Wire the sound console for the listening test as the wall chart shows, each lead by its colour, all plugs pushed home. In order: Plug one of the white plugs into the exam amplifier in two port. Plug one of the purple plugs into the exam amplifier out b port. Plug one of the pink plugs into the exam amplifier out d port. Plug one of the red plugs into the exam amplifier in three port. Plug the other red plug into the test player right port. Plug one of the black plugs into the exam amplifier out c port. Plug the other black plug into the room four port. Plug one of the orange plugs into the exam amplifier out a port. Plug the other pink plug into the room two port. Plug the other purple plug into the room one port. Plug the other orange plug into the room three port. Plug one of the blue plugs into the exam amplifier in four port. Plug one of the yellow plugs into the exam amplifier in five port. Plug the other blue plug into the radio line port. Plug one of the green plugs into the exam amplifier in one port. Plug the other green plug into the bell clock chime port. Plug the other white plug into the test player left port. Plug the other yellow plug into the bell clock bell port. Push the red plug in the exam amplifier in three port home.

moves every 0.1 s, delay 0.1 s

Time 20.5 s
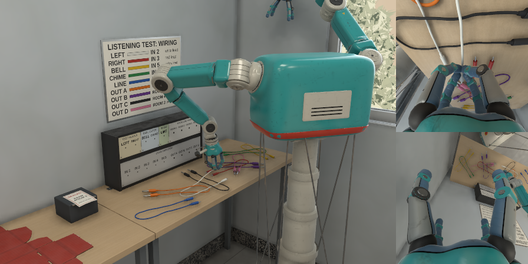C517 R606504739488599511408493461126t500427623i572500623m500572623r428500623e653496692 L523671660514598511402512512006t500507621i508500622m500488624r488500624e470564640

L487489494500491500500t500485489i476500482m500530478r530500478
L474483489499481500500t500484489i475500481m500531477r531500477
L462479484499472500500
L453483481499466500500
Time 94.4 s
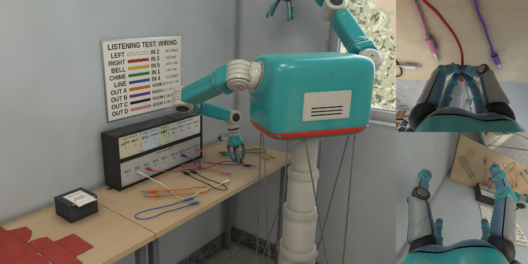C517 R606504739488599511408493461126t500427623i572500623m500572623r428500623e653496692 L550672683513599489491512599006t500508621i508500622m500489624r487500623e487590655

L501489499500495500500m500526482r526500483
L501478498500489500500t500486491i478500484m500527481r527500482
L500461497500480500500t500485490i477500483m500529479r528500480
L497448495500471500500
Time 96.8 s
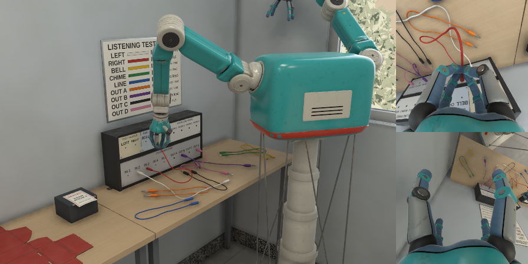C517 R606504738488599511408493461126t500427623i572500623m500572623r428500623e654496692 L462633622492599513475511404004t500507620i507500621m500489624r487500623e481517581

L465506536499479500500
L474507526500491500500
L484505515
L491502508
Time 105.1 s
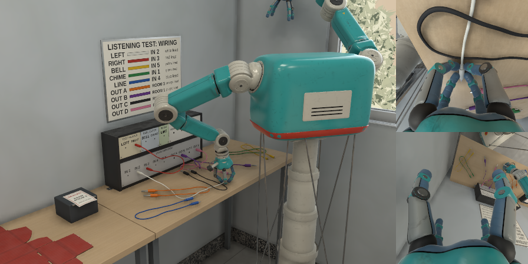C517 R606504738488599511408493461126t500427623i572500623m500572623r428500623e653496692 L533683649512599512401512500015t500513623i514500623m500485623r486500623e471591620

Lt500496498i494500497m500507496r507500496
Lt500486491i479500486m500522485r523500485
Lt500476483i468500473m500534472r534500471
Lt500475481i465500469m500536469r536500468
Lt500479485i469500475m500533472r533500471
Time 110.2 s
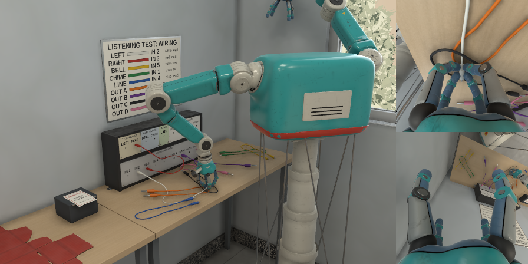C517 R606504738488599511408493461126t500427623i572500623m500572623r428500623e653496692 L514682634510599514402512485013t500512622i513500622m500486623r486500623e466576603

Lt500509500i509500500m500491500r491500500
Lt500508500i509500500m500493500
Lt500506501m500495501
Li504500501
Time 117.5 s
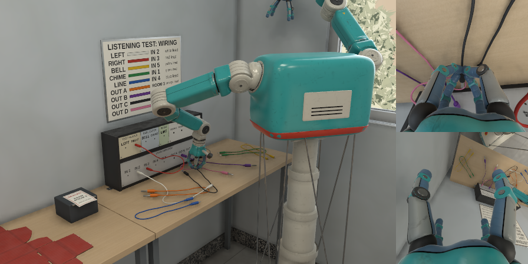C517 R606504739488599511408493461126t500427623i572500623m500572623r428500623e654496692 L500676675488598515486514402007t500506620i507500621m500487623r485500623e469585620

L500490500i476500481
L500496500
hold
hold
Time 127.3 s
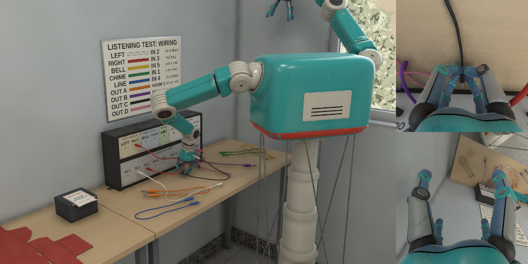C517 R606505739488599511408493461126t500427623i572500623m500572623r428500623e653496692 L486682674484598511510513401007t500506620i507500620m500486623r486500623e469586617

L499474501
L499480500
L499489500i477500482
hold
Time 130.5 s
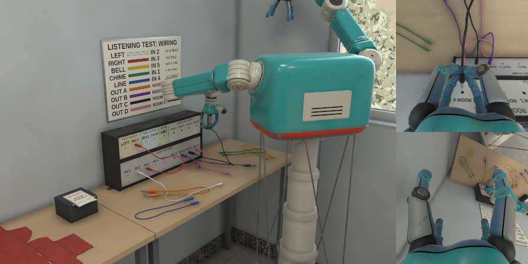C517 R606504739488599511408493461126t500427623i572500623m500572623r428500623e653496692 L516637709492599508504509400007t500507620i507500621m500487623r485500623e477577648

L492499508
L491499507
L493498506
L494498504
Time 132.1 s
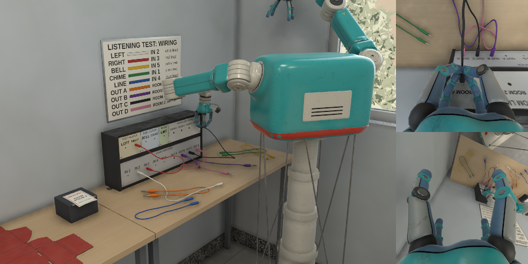C517 R606504738488599511408493461126t500427623i572500623m500572623r428500623e653496692 L509637716492599507504508400006t500506620i507500621m500487623r486500623e478577650

L488498511503500502500
L490498510503500503500
L492498507
hold
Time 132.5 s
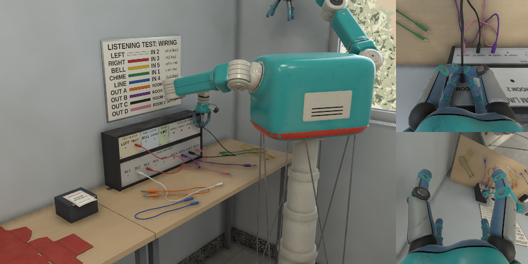C517 R606504738488599512408493461126t500427623i572500623m500572623r428500623e653496692 L507637718490599509504509401006t500506620i507500621m500487623r486500623e479577651

hold
hold
L497498503
L500498500500500500500t500484488i475500479m500531475r532500476
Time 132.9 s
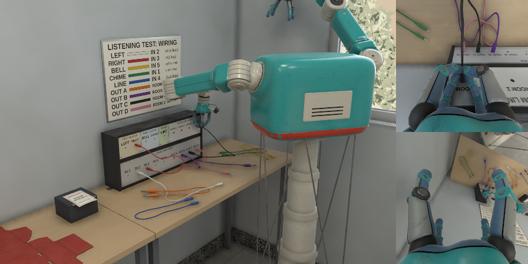C517 R607504738488599512408493461126t500427623i572500623m500572623r428500623e653496692 L507637718489599509504510401006t500506620i507500621m500487623r486500623e479577651

L501499500499500500500t500498498i492500494m500515491r515500491
Lt500509502i507500501m500499499r500500499
Lt500511503i511500502m500496500r497500500
Lt500512504i512500503m500495500
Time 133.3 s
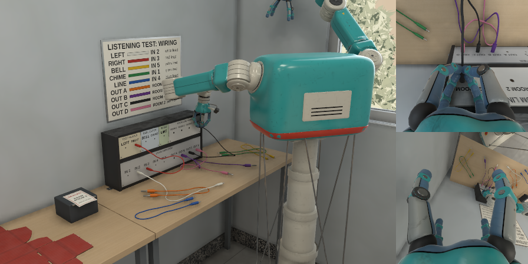C517 R606504738488599511408493461126t500427623i572500623m500572623r428500623e653496692 L507637718489599509504510401008t500508620i508500621m500486623r485500623e478577651

L500499500
Lt500502501i503500501m500495500r499500500
Lt500499499
L500498500t500503499i504500500m500489500r494500499
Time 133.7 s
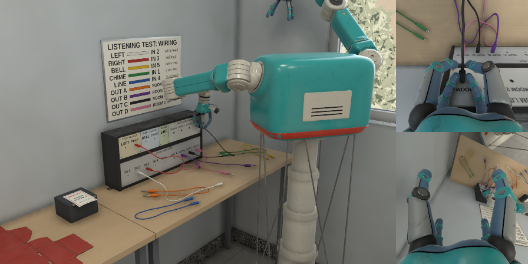C517 R606504738488599511408493461126t500427623i572500623m500572623r428500623e653496692 L507637717489599509504509401021t500519624i519500624m500485623r482500623e478577651

L501494499m500488500
L504490495m500488500r496500500e497493498
L508487484500498500500m500490500e494491494
L514490469499497500500m500496500
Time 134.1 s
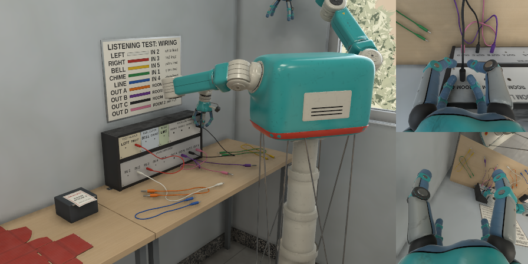C517 R606504739488599511408493461126t500427623i572500623m500572623r428500623e653496692 L508635716489599509504510401034t500522623i522500624m500475622r477500623e478575650

L517498454500496500500m500503501
L514506445500494500500m500505501
L505512440500492500500
L495515440500490500500m500503500
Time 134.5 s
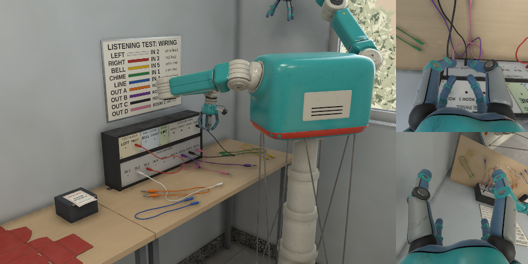C517 R606504739488599511408493461126t500427623i572500623m500572623r428500623e654496692 L514634699488599509510510401035t500522623i523500624m500474623r477500623e473575641

L482518444500489500500
L471520448500489500500
L465521450500488500500
L464520451500488501500
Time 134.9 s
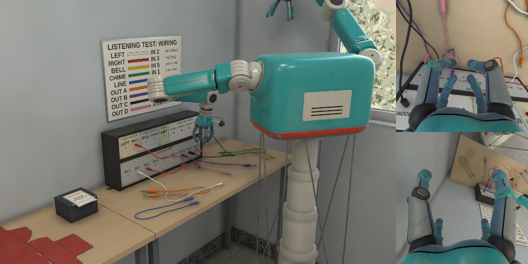C517 R606504738488599511408493461126t500427623i572500623m500572623r428500623e654496692 L506644672486599507527511404032t500522623i523500624m500477623r477500623e466572621

L463520452500488501500
L463520452501488501500
L463520452501488501500
L463520452500488501500
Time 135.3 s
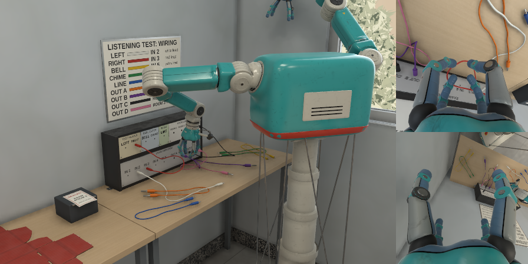C517 R606504738488599511408493461126t500427623i572500623m500572623r428500623e654496692 L492652653484599505542512410032t500522623i523500624m500477623r477500623e464561601

L461520453500488501500
L458519457500489500500
L451518468500489500500
L449519481500490501500
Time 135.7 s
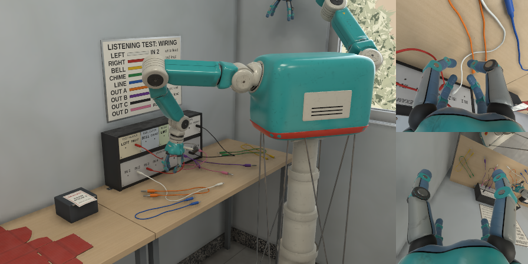C517 R606504738488599511408493461126t500427623i572500623m500572623r428500623e654496692 L472662631483598502559512420032t500522623i523500624m500477623r477500623e465551592

L456521491500493501500
L469521497500496501500e498518504
L484517499e498515505
L496511500501499500500
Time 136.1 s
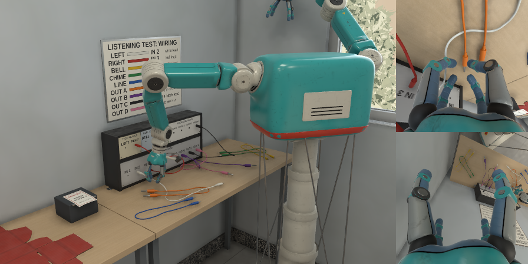C517 R606505738488599511408493461126t500427623i572500623m500572623r428500623e653496692 L455671628481598500566513426032t500522623i523500624m500477623r477500623e465555592

hold
L501500500500500500500
hold
hold
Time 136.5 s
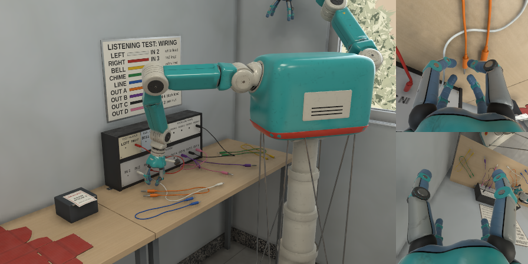C517 R606504738488599511408493461126t500427623i572500623m500572623r428500623e654495692 L455673628482598501567513427032t500522623i523500624m500477623r477500623e465558593

L502503498500501500500
L503507496
L504513495500502501500
L503518496
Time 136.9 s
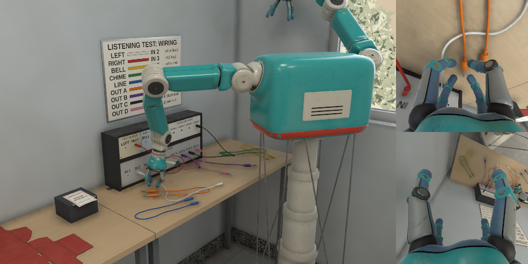C517 R606504738488599511408493461126t500427623i572500623m500572623r428500623e654496692 L456675627482598501566513426032t500522623i523500624m500477623r477500623e465559593

L503517497
L501512498500501500500
L500507499
L500504499
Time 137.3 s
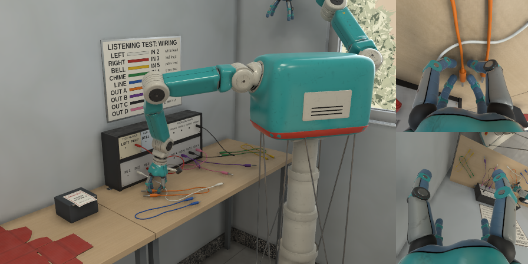C517 R606504738488599511408493461126t500427623i572500623m500572623r428500623e654496692 L457682626481598501564513424031t500522623i522500623m500477623r477500623e465566593

Li501500500
L500504500t500502501
hold
hold
L499503500t500498501i497500501m500505500r505500500
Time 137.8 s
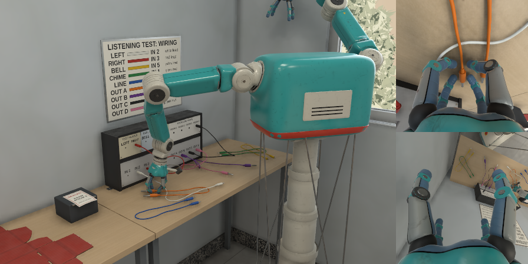C517 R607504738488599511408493461126t500427623i572500623m500572623r428500623e654495692 L457682626481598501564513424031t500521622i522500622m500477623r477500623e465566593

L499502500499500500500t500497501
Li496500501m500505500r505500500
Lt500496501i496500501m500505500r506500500
Lt500496501i496500501m500505500r506500500
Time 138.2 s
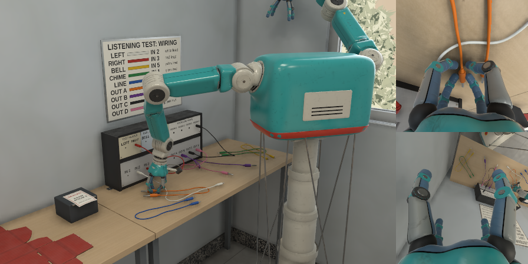C517 R606504738488599511408493461126t500427623i572500623m500572623r428500623e654496692 L457682626482598500564512424023t500518623i518500623m500482623r481500623e465566593

Lt500496501i495500501m500505500r506500500
Lt500495500i495500500m500501499r501500499
Lt500495500i495500500m500500499r500500499
Lt500495500i499500500
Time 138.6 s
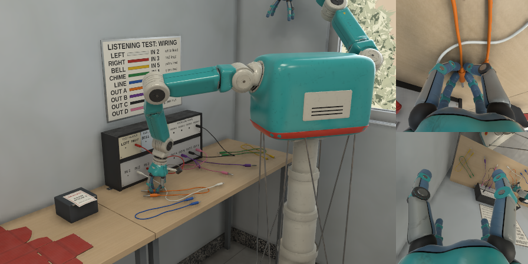C517 R606504738488599511408493461126t500427623i572500623m500572623r428500623e654496692 L457682626481598500564512424015t500512623i513500623m500484624r484500624e465566593

Lt500499500i498500499m500503499r504500499
Lt500489493i483500490m500519490r520500490
Lt500479485i469500477m500533478r533500477
L499501499t500473478i463500466m500539467r539500466
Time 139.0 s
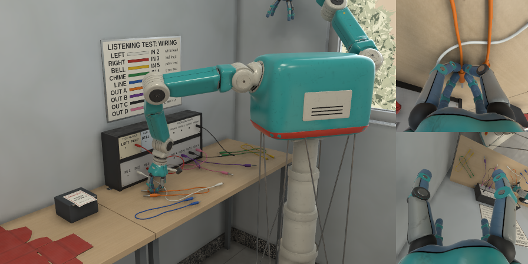C517 R606504738488599511408493461126t500427623i572500623m500572623r428500623e654496692 L457682626481598500564512424011t500509622i511500623m500485623r486500623e465566593

Lt500475480i464500467m500538468r538500467
L499498499i465500468
L499493499
L500483499t500480485i470500474m500535471r536500471
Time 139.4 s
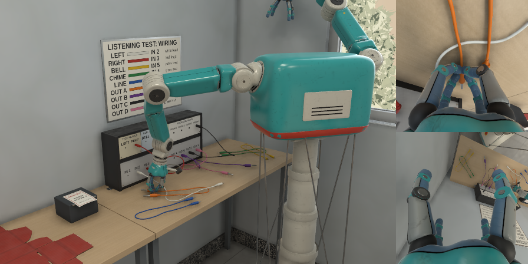C517 R606504738488599511408493461126t500427623i572500623m500572623r428500623e654496692 L456682626481598500564512424007t500506620i507500620m500486623r486500623e465566593

L500473499501500501500t500485490i476500482m500529479r530500479
L501474499m500529480
L501481499501500500500
L500490500
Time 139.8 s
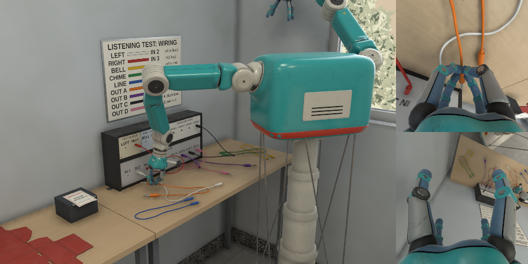C517 R606504738488599511408493461126t500427623i572500623m500572623r428500623e654495692 L457673626480598501564514424007t500506620i507500621m500486623r486500623e465558592

hold
hold
hold
L508496500500501500500
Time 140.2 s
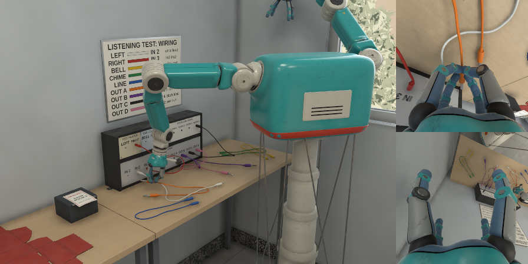C517 R606504738488599511408493461126t500427623i572500623m500572623r428500623e654496692 L457671626481598501564514424007t500506620i507500621m500486623r486500623e465555592

L518494500500504500500
L533490501500507501500
L546487503500510502500
L553486510501512502500
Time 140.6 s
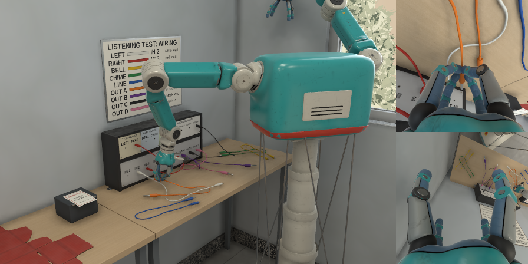C517 R606504738488599511408493461126t500427623i572500623m500572623r428500623e654496692 L467668627480598503558514420007t500506620i507500621m500486623r486500623e465554591

L554489519501514502500
L551493530501514502500
L546496539501513502500e499541520
L543497543501513502500e502545528
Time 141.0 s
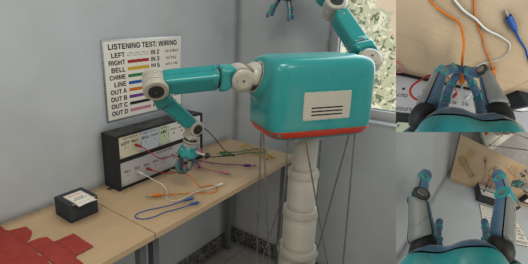C517 R606504738488599511408493461126t500427623i572500623m500572623r428500623e654495692 L489665637478597509540517410007t500506620i507500621m500486623r486500623e465562593

L538497545501514502500e505543532
L519496548501513502500
L498497550501513502500
L484506549501512502500
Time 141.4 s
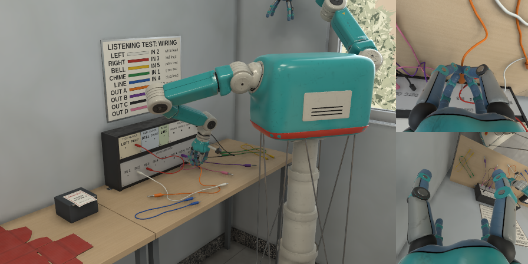C517 R606504738488599511408493461126t500427623i572500623m500572623r428500623e653496692 L500664658477596515521520404007t500506620i507500621m500486623r486500623e466578606

L479516545502511502500
L479516534t500484488i474500479m500531477r531500477
L481510522501502500500t500481486i471500475m500534473r534500473
L487505512t500482487i472500477m500532475r533500475
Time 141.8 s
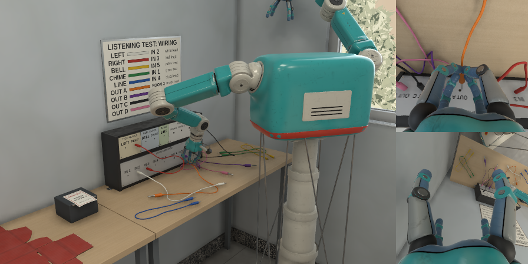C517 R606505739488599511408493461126t500427623i572500623m500572623r428500623e653496692 L492670675477596518509521403007t500506620i507500621m500486623r486500623e468583615

L493502506t500485490i476500482m500529480r530500479
L497500502
hold
hold
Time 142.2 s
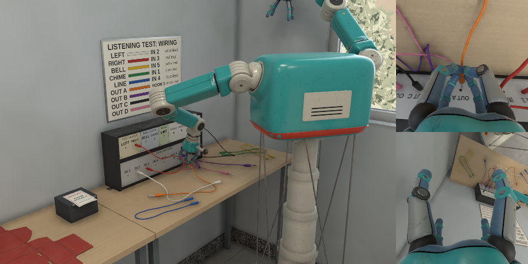C517 R606504739488599511408493461126t500427623i572500623m500572623r428500623e653496692 L489671678477596519508521403007t500506620i507500621m500486623r486500623e468583616

L498498500498502499500
L496496502497503497500
L493494504496504495500
L491494506495504495500
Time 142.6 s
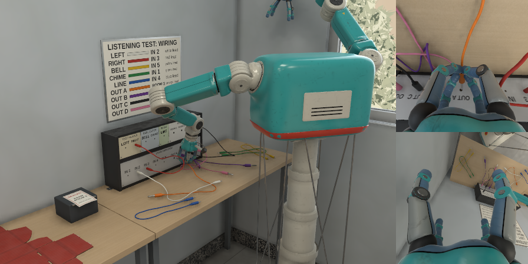C517 R606504739488599511408493461126t500427623i572500623m500572623r428500623e653496692 L488670679481597516506518402007t500506620i507500621m500486623r486500623e468582617

L492495507496503496500
L493497507
L494498505
L495498504
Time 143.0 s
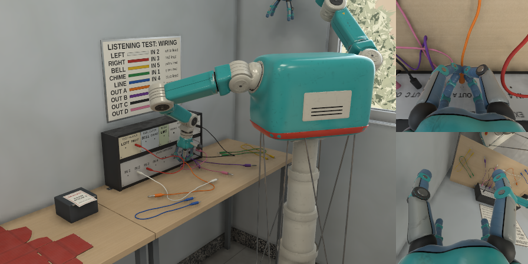C517 R606504739488599511408493461126t500427623i572500623m500572623r428500623e653496692 L485670681486598512503513401007t500506621i507500621m500486623r486500623e467580619

Lt500482487i472500477m500532475r533500475
Lt500480485i470500473m500535472r535500471
Lt500478482i467500469m500537467r538500467
L495498504
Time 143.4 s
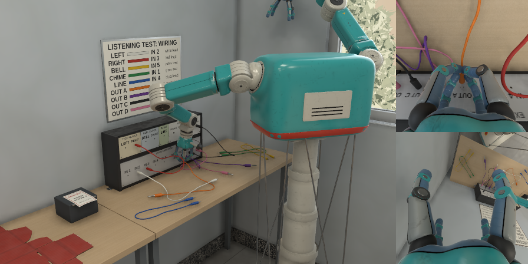C517 R606504738488599512408493461126t500427623i572500623m500572623r428500623e653496692 L485670681487598512503513401007t500506621i507500621m500486623r486500623e467580619

hold
L497498502
L500498500
L504498496
L508498492
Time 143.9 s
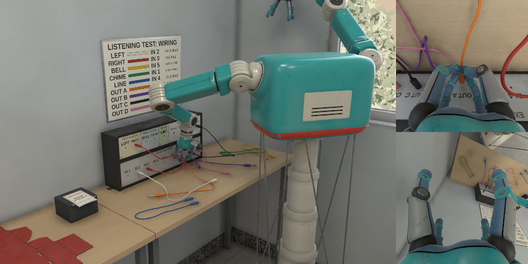C517 R606504738488599511408493461126t500427623i572500623m500572623r428500623e653496692 L485669681486598512503513401007t500506620i507500621m500486623r486500623e467580619

L508498491t500483487i473500477m500532475r532500475
L506499493t500485489i476500481m500529479r529500479
hold
hold
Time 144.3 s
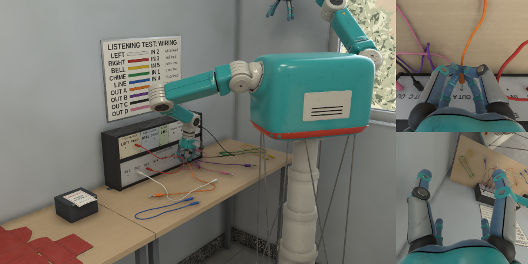C517 R606504738488599511408493461126t500427623i572500623m500572623r428500623e653496692 L488669678486598513503513401007t500506620i507500621m500486623r486500623e467580617

hold
hold
L498498502499499499500e500497505
L495498506498499497500
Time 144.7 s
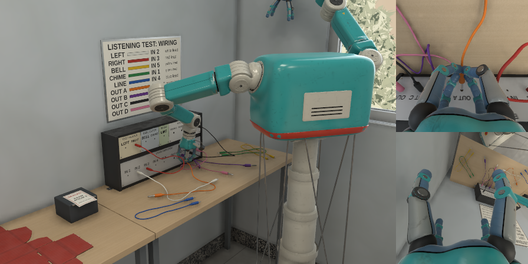C517 R606504738488599511408493461126t500427623i572500623m500572623r428500623e653496692 L488669678486598512503513401007t500506620i507500621m500486623r486500623e467580617

L493498508498500498500
L492499508499500499500
L493499505
L495498504
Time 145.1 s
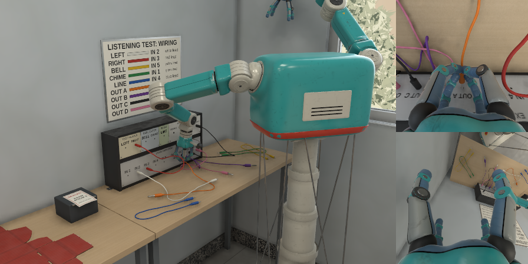C517 R606504739488599511408493461126t500427623i572500623m500572623r428500623e653496692 L485670681489599510504510401007t500506620i507500621m500486623r486500623e467579620

Lt500483487i472500477m500532475r533500475
Lt500480485i470500473m500535471r535500471
Lt500481486i471500475m500534473r534500472
Lt500484488i474500479m500531477r532500476
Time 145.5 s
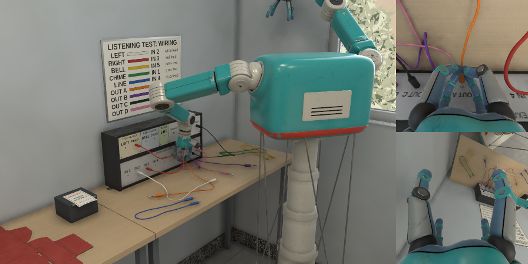C517 R606504739488599511408493461126t500427623i572500623m500572623r428500623e653496692 L484669682489599510505510401007t500506620i507500621m500486623r486500623e467579620

L500498500t500482486i471500475m500534473r534500473
L498498502t500479483i469500471m500536469r537500468
L496498504t500478482i467500469m500538467r538500466
L494498506
L492497508
